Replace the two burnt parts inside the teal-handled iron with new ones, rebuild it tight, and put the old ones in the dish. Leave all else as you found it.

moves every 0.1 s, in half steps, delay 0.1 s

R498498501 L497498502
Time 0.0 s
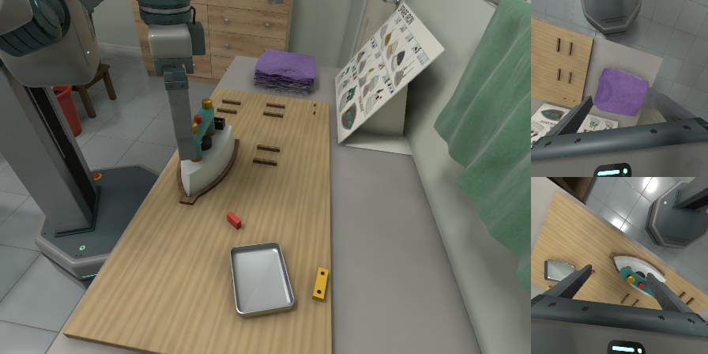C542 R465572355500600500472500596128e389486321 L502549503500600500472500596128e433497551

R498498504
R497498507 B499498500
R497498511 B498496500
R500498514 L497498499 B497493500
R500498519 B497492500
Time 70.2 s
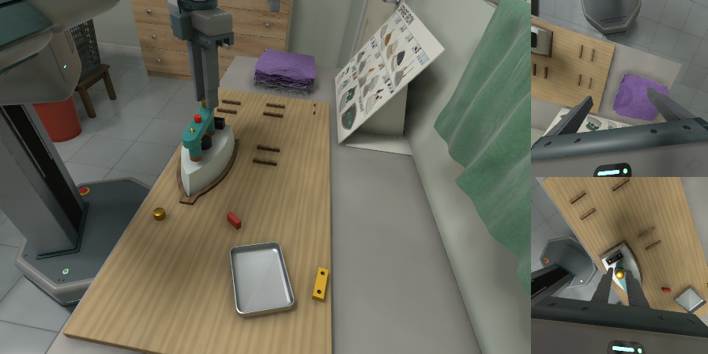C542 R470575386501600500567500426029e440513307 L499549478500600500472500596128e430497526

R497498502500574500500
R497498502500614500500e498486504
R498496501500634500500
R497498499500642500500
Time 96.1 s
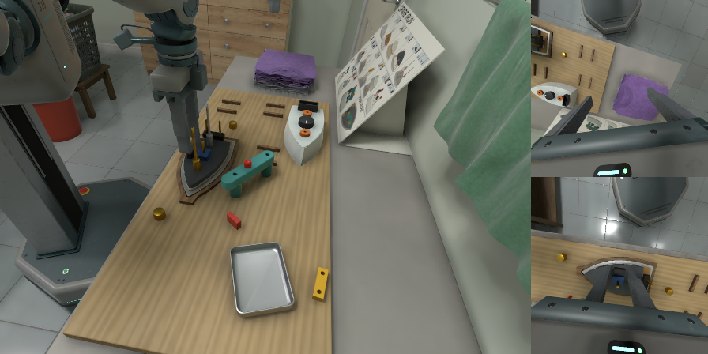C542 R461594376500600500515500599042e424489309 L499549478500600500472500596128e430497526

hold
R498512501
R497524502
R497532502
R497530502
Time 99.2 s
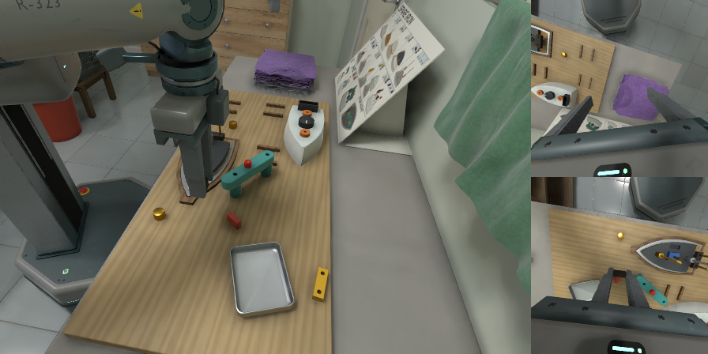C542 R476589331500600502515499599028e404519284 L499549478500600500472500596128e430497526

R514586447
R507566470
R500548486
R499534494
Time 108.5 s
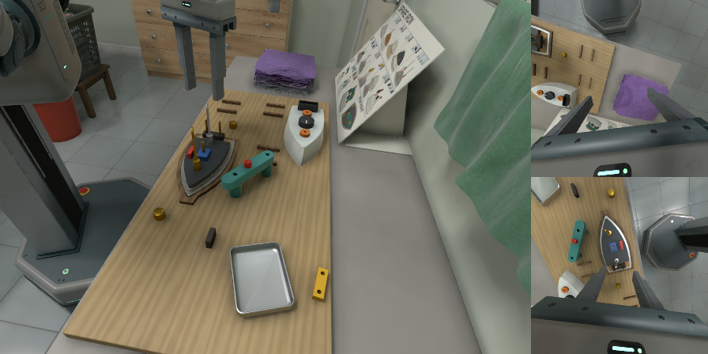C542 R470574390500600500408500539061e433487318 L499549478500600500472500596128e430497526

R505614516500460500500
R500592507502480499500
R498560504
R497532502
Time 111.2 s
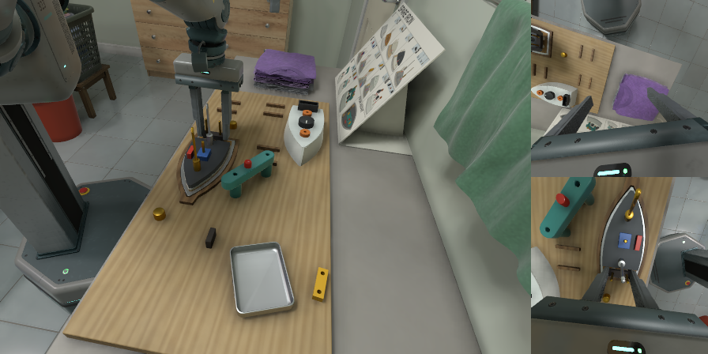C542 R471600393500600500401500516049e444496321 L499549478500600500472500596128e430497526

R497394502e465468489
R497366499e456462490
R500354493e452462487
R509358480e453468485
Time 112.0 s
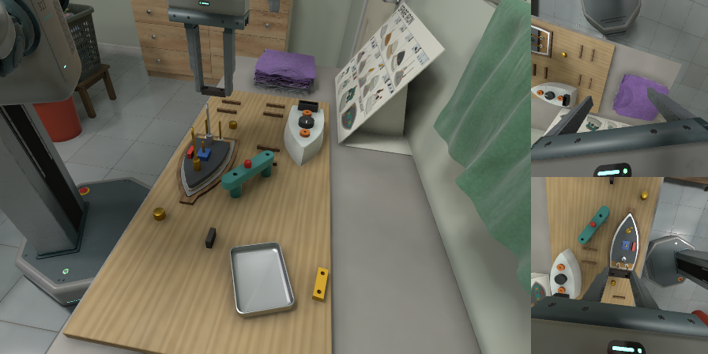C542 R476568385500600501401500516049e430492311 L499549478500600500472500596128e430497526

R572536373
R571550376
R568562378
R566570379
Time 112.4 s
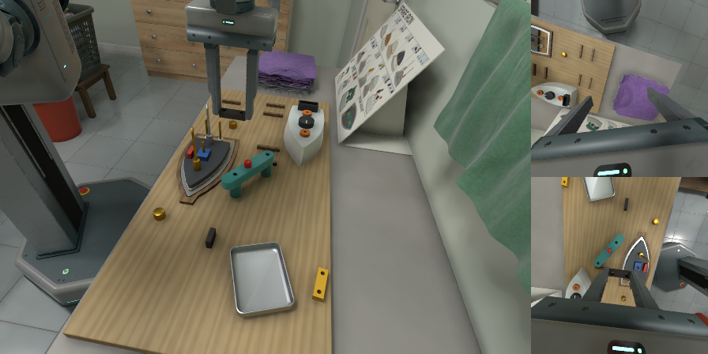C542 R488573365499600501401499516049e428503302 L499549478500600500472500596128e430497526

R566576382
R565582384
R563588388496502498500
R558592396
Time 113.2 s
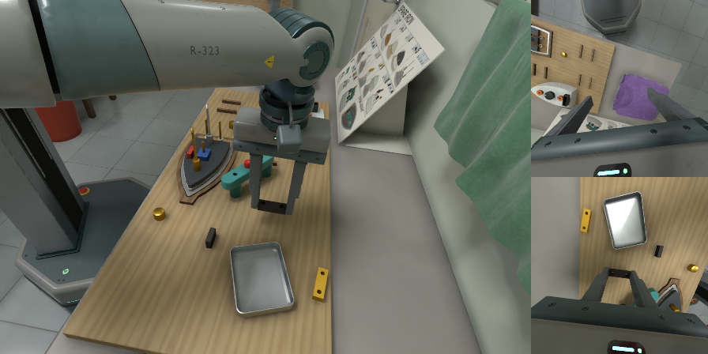C542 R505599334499600500401499517049e430519296 L499549478500600500472500596128e430497526

R500534496
R497526499
hold
R498508501
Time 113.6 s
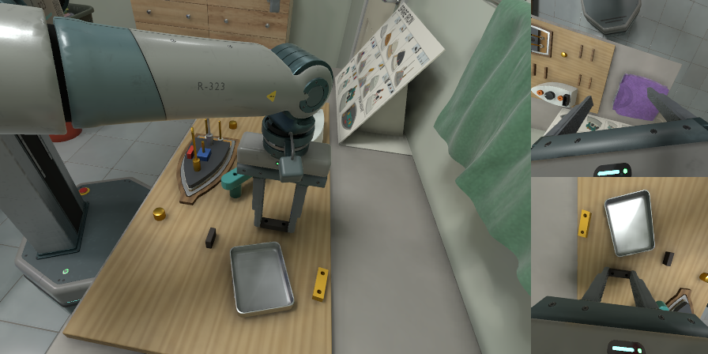C542 R506605332500600499401500516049e430521296 L499549478500600500472500596128e430497526

hold
hold
R497500502500500500513
hold
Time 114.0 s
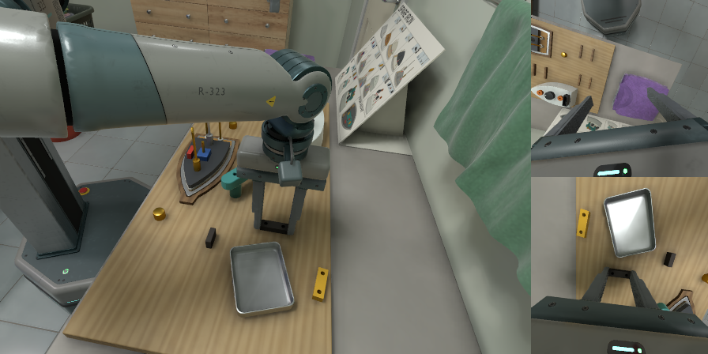C542 R506606332500600500401500516062e431521296 L499549478500600500472500596128e430497526

hold
hold
R498492501
R498470501500502500500
R502446496500510500500
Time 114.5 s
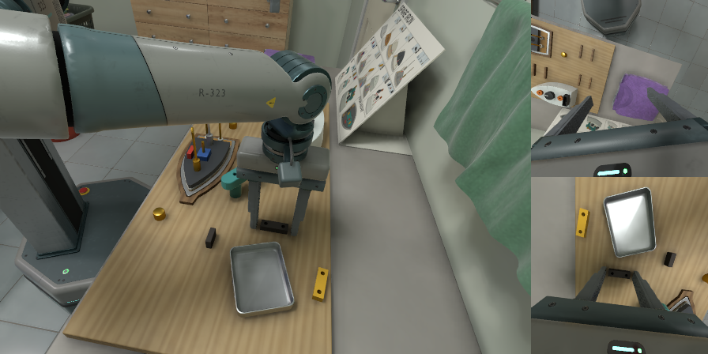C542 R506606332500600500401500516062e431521296 L499549478500600500472500596128e430497526

R512434478500544500500
R524438455500582500500
R535458436500616500500
R541476425500634500500
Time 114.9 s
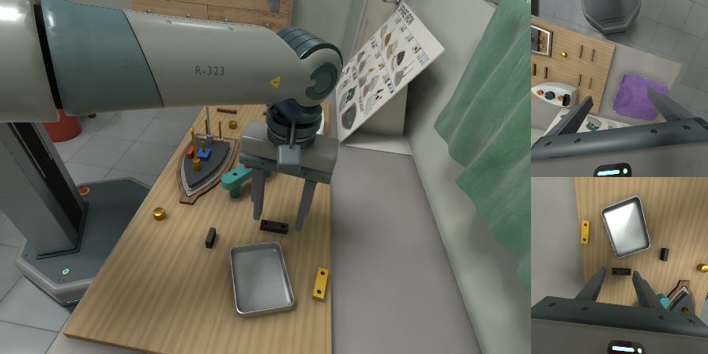C542 R509597329500600500409500541062e430517297 L499549478500600500472500596128e430497526

R543494422499640498500
R545504420499642498500
R544512423497640499500
R542518424499636498500
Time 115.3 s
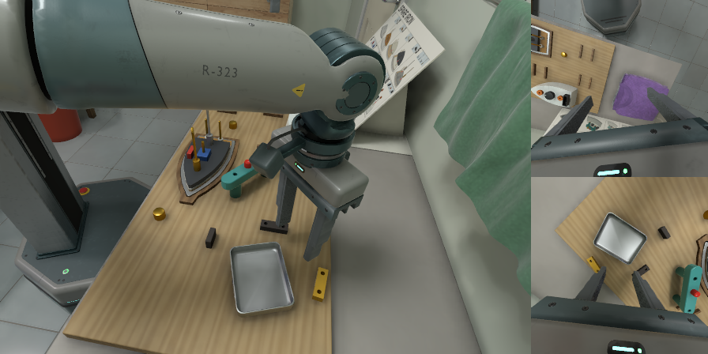C542 R516596316500600500462499592062e433515300 L499549478500600500472500596128e430497526

R535522438497612499500
R525522454499584498500
R515514474499550498500
R504506488
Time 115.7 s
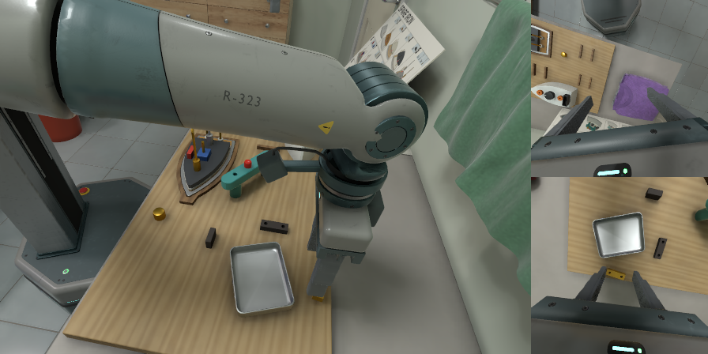C542 R522600307500600500520500598062e438516303 L499549478500600500472500596128e430497526

hold
hold
hold
hold
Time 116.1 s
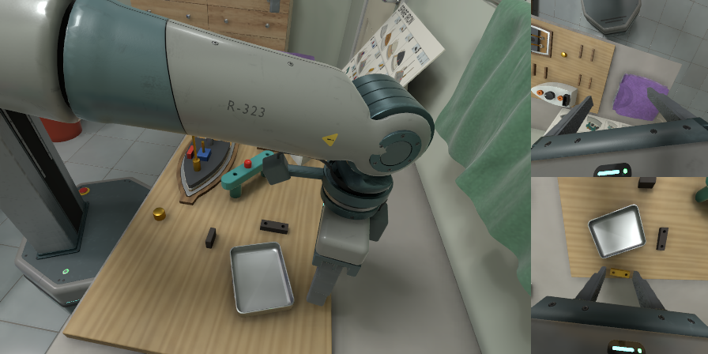C542 R522600306500600500527500596062e438516303 L499549478500600500472500596128e430497526

R498510504500504500500
R499520506500508500500
R498528504
R498526504
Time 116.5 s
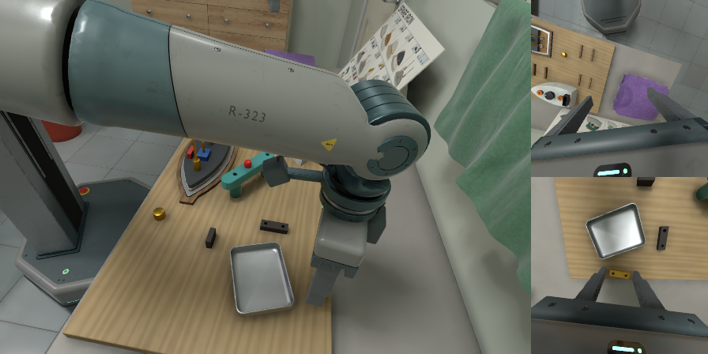C542 R522603306500600500530500595062e438517304 L499549478500600500472500596128e430497526

hold
hold
hold
R498498501500500500460
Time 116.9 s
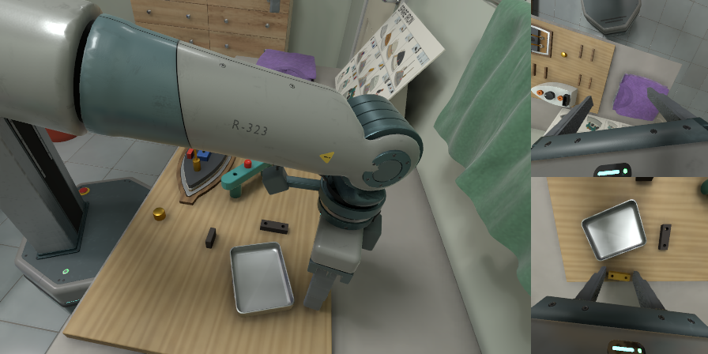C542 R522605306500600500530500595062e439517304 L499549478500600500472500596128e430497526

R498498501500500500460
R498498501500500500460
R498498501500500500490
R497498502500500500490
R497498502500500500490
hold
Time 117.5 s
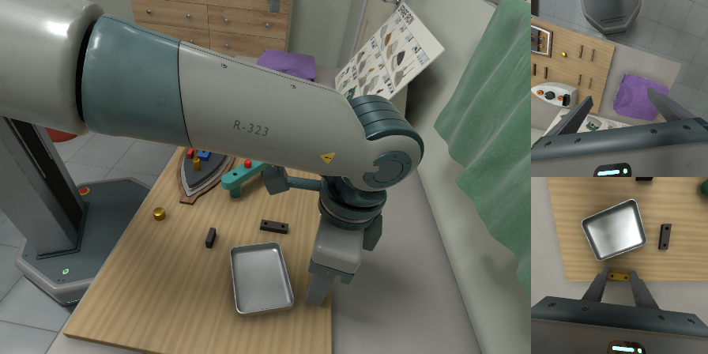C542 R522606306500600500530500595049e439518304 L499549478500600500472500596128e430497526

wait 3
R497472502
R492444510500496500500
R479416534500482500500
R459402563500464500500
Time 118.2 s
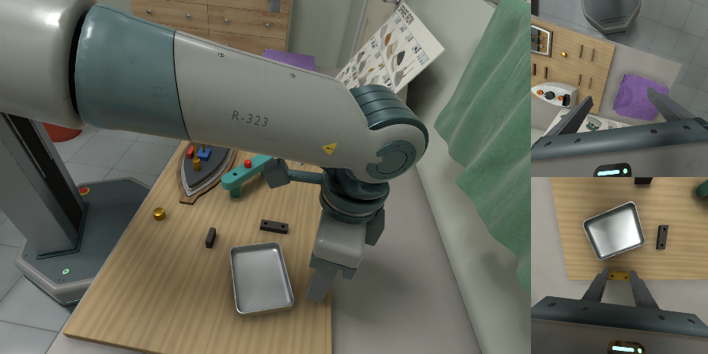C542 R522600307500600500528500596049e437515303 L499549478500600500472500596128e430497526

R443402590500450500500
R433406605500440500500
R429414613500436500500
R426422616501432502500
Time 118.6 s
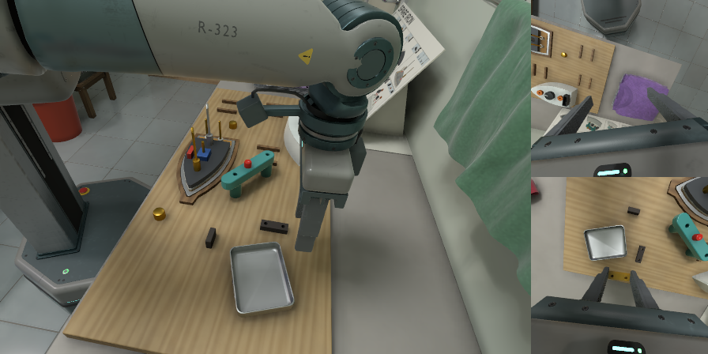C542 R513585322501600500499500600049e430509301 L499549478500600500472500596128e430497526

R426426619501430502500
R424430620499430503500e487472506
R422434624499428503500
R423438626501428502500
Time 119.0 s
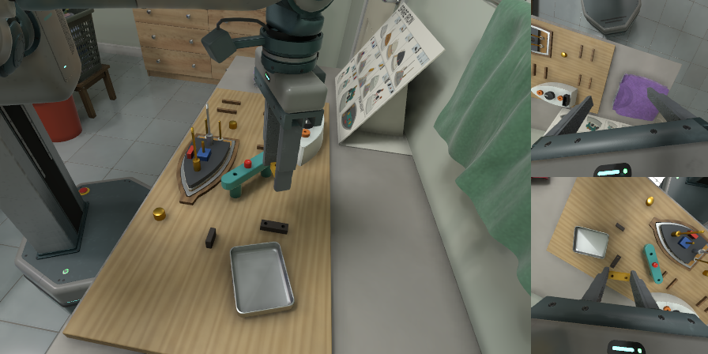C542 R501574341501600499463501593049e426504300 L499549478500600500472500596128e430497526

R421444627501426502500
R420448629501426502500
R419454631501426502500
R418462633501424502500
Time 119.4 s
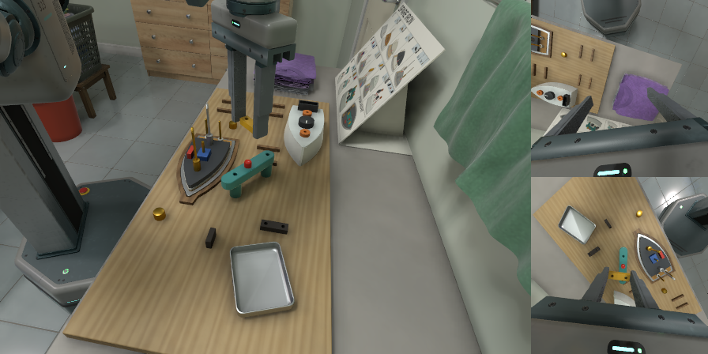C542 R490566360501600499429501571049e426498304 L499549478500600500472500596128e430497526

R416474634501424502500
R418490633501422502500e531464549
R421520627502426503500
R428552615502434503500
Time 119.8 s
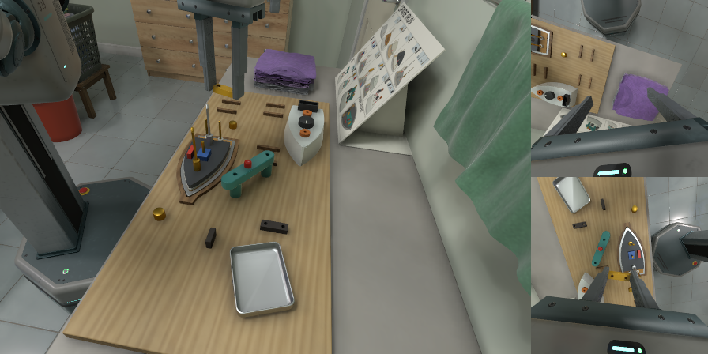C542 R477564380501600499407501537049e429491311 L499549478500600500472500596128e430497526

R447588585502452503500
R467610553503472501500
R484604527503486501500
R493582511
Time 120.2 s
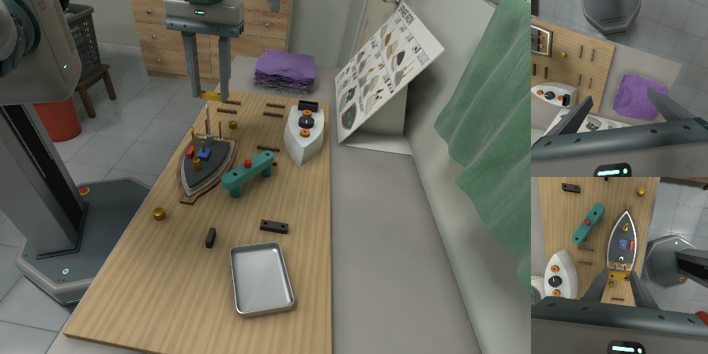C542 R471578391500600499401500516049e436492316 L499549478500600500472500596128e430497526

R496550505
hold
hold
hold
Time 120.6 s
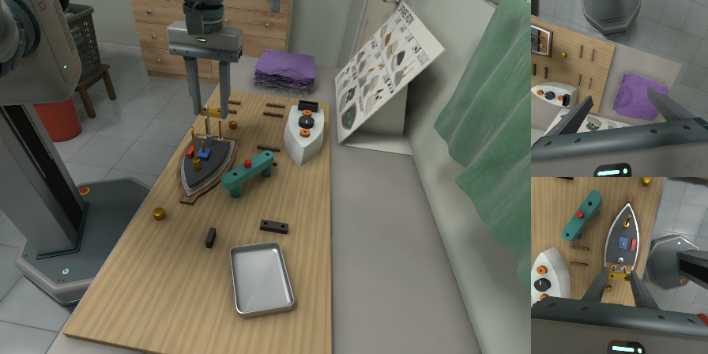C542 R471585392500600500401500515049e438494317 L499549478500600500472500596128e430497526

hold
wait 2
R497506499
R497516499
R497524499
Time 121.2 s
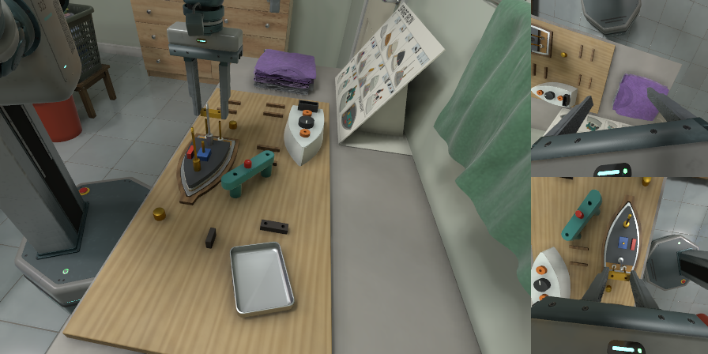C542 R471586391500600500401500515049e438494317 L499549478500600500472500596128e430497526

R498524501e514516500
hold
R497506502
hold
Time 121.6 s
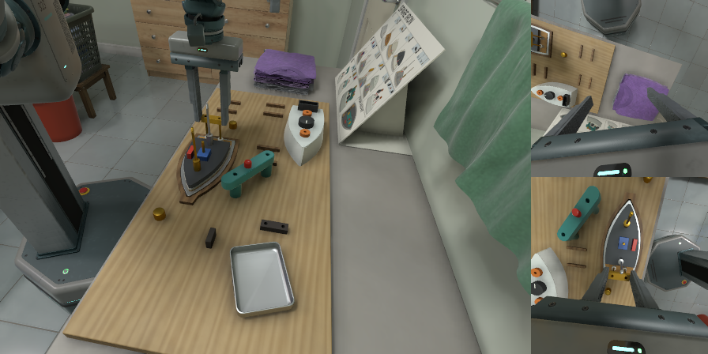C542 R471589391500600500401500515049e440496317 L499549478500600500472500596128e430497526

hold
hold
hold
R498512501
R498528501
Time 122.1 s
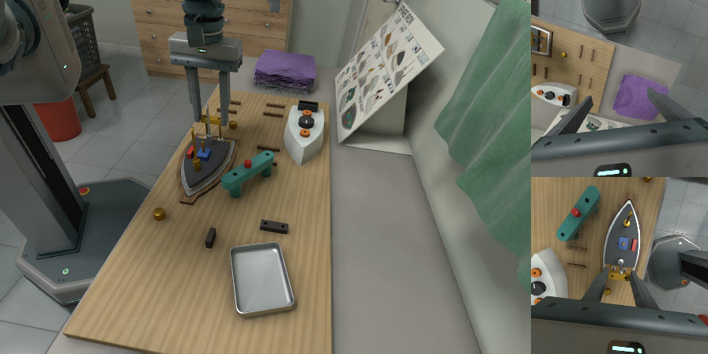C542 R471590391500600500401500515049e440496317 L499549478500600500472500596128e430497526

R497544502
R498552501
R498548501
R498538501
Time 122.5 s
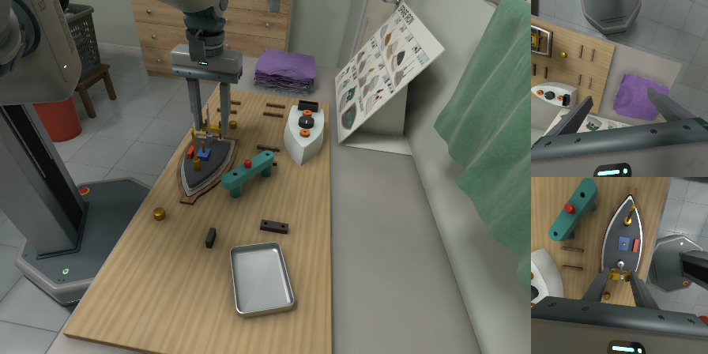C542 R471597391500600500401500515049e443498318 L499549478500600500472500596128e430497526

R497522502
hold
hold
hold
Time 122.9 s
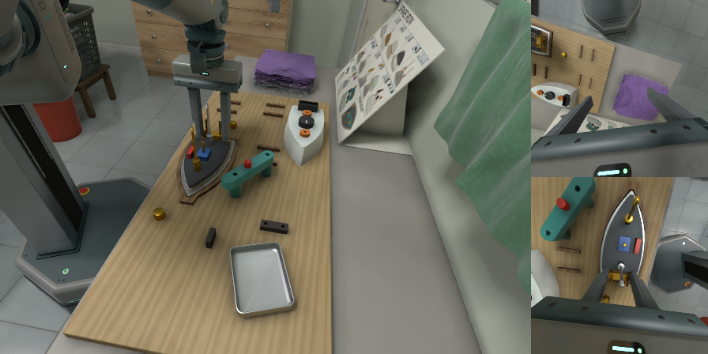C542 R471600392500600500401500515049e444499318 L499549478500600500472500596128e430497526

hold
R497500499500500500513
hold
hold
hold
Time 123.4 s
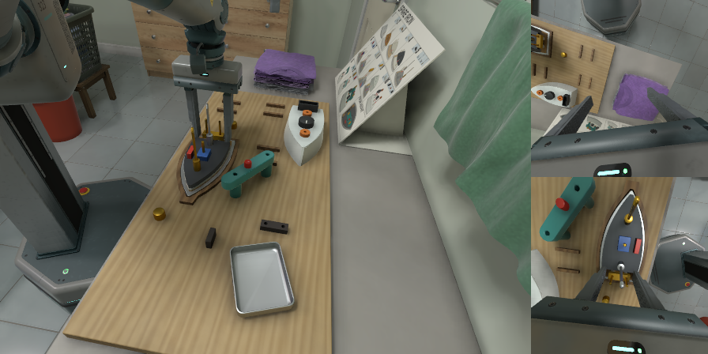C542 R471600391500600500401500515062e444500318 L499549478500600500472500596128e430497526

R498482501
R498454501
R499424503
R499398503e470470493
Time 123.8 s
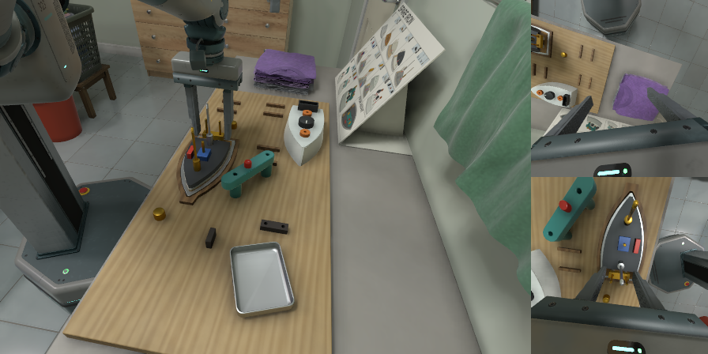C542 R471595391500600500401500515062e442498317 L499549478500600500472500596128e430497526

R520396509
R557412519
R594440531500500500540
R621468540500500500540
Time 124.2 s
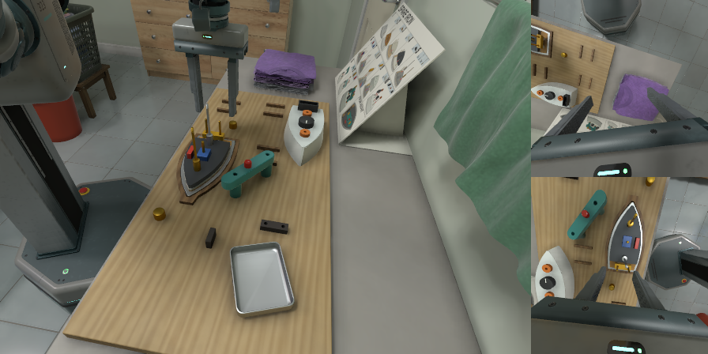C542 R477581393500600500401500515077e440493320 L499548478500600500472500596128e430497526

R633490544500500500540
R636502545500500500518
R638510544
R638516544
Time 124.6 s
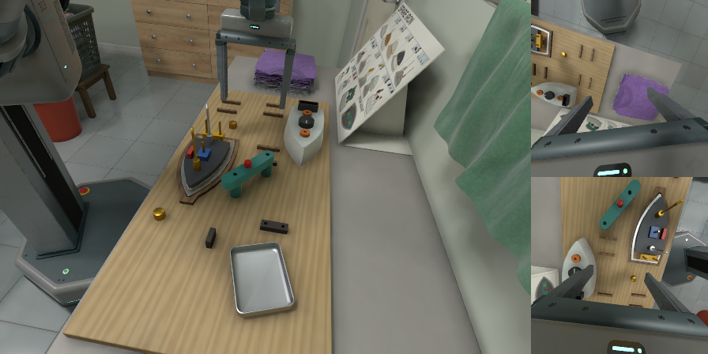C542 R502580401499600500401499515120e450492333 L499549478500600500472500596128e430497526

R638522544
R632526543
R614526535
R585526527
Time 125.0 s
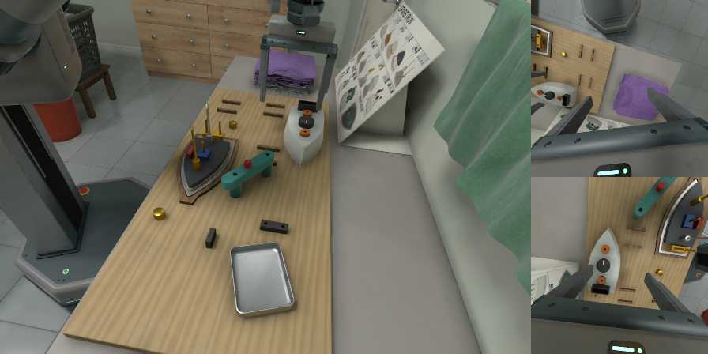C542 R520584407498600500401498515120e461497348 L499549478500600500472500596128e430497526

R554520518
hold
hold
hold
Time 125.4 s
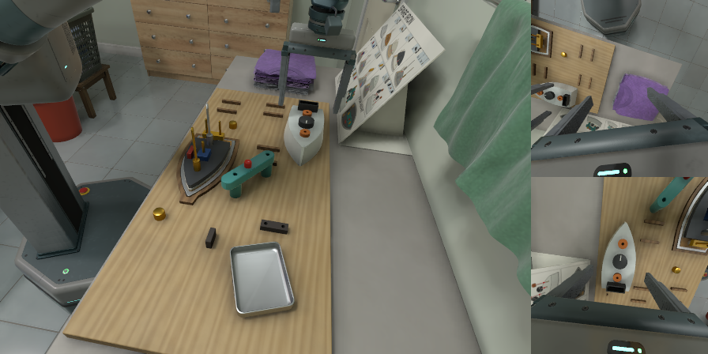C542 R527587409499600500401499515120e465500353 L499549478500600500472500596128e430497526

hold
R498498501
R498502501
R498518501
R498538501499502498500
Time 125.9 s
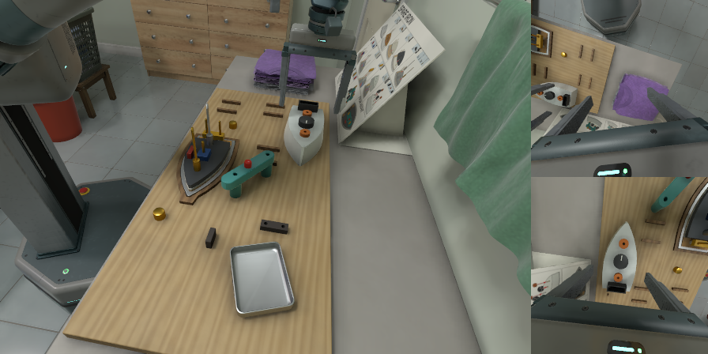C542 R527587409500600500401500515120e465501353 L499549478500600500472500596128e430497526

R497560499
R498570501
R496564500
R497550502
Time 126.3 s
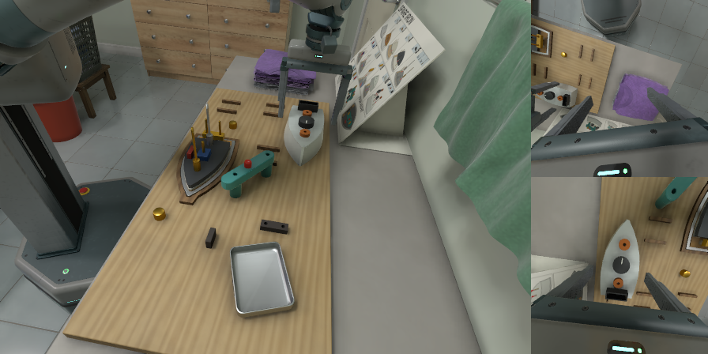C542 R527598409500600500401500516120e467505353 L499549478500600500472500596128e430497526

R497528502
hold
hold
R498498501500500500460
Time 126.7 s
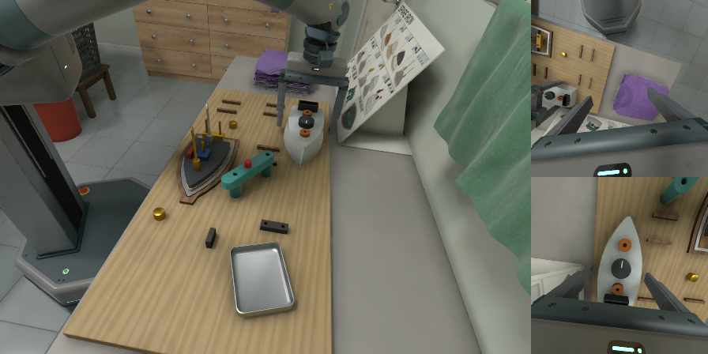C542 R527601409500600500401500516120e468506353 L499549478500600500472500596128e430497526

R498498501500500500460
R498498501500500500460
R498498501500500500490
R498498501500500500490
R498498501500500500490
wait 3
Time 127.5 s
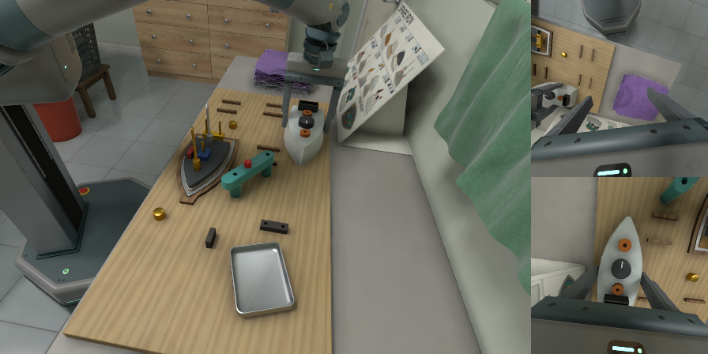C542 R527601409500600500401500516095e468507353 L499549478500600500472500596128e430497526

hold
R496474500
R491448496
R468416487
R442396475
R419388463e447446434
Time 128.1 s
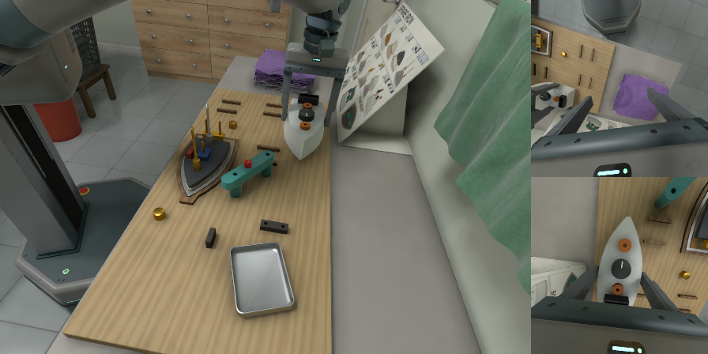C542 R524592407500600500401500516095e464501350 L499549478500600500472500596128e430497526

R407388456
R399394452
R395396452
R390400451
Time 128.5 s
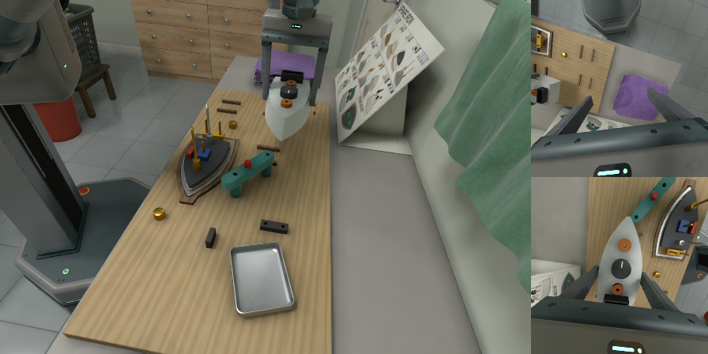C542 R509575400501600500401501516095e453493337 L499549478500600500472500596128e430496526

R386404448
R384410445
R380418443
R374432441
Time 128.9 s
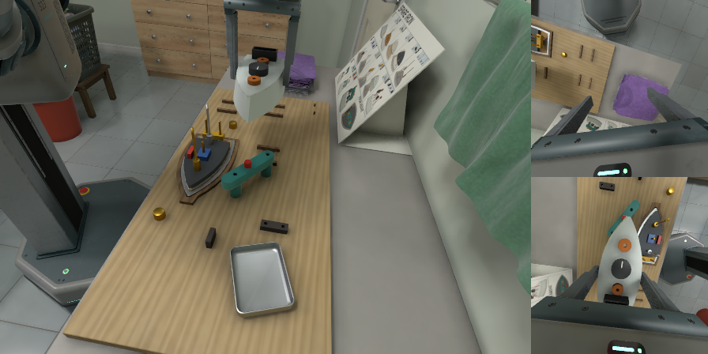C542 R490560390501600500401501516095e439487324 L499549478500600500472500596128e430496526

R372452441
R381498444e438534419
R399546452
R431590468
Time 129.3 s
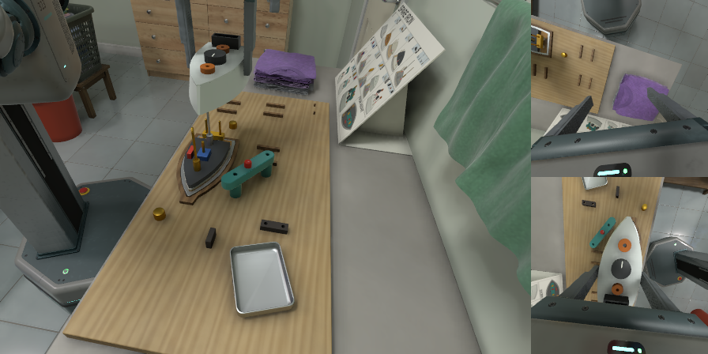C542 R473558382501600500401501516095e428491310 L499549478500600500472500596128e430497526

R462612484
R483602496
R491578501
R494544501
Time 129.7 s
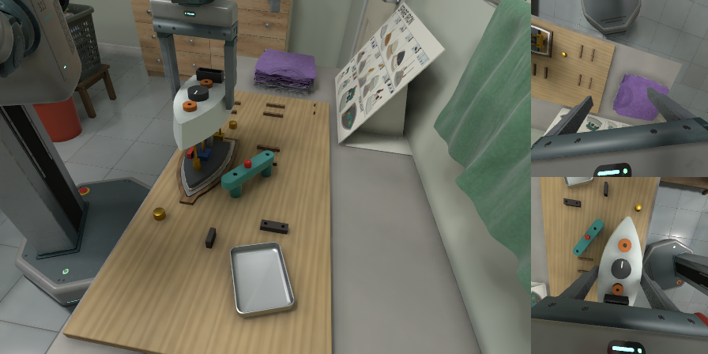C542 R469575380500600500401500516095e429498306 L499549478500600500472500596128e430497526

R496520500
hold
hold
hold
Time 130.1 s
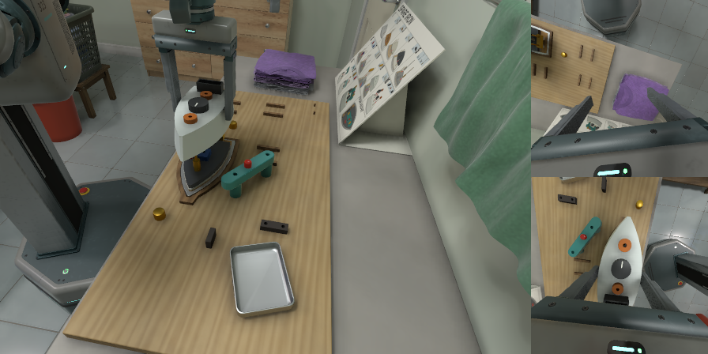C542 R469578380500600500401500516095e429499306 L499549478500600500472500596128e430497526

hold
R498504501500498500500
R498514501
R497520499
R496520500
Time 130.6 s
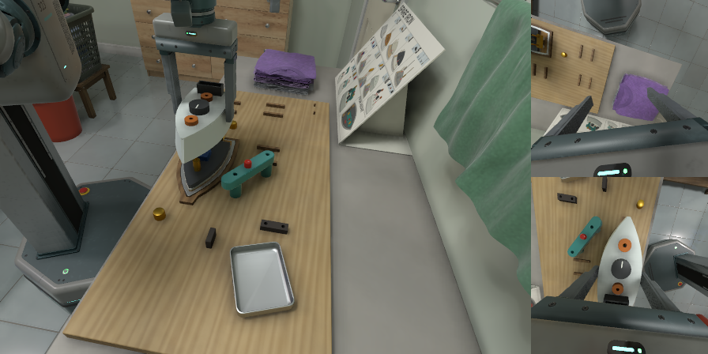C542 R469580380500600500401500515095e430500306 L499549478500600500472500596128e430497526

R497514502
R497506502
hold
hold
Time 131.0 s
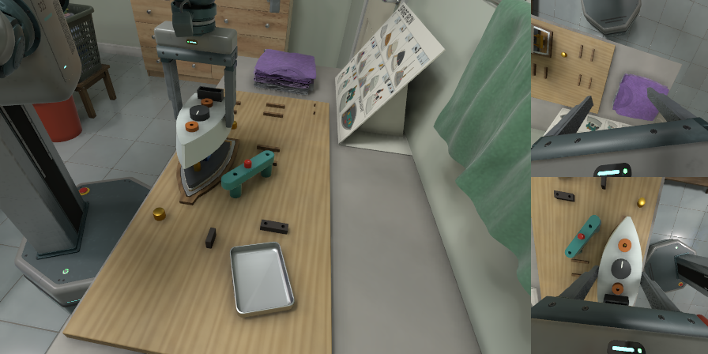C542 R469582380500600500401500515095e430500306 L499549478500600500472500596128e430497526

hold
R498512501
R498530501
R498548501e520522502
R497558502e522526501
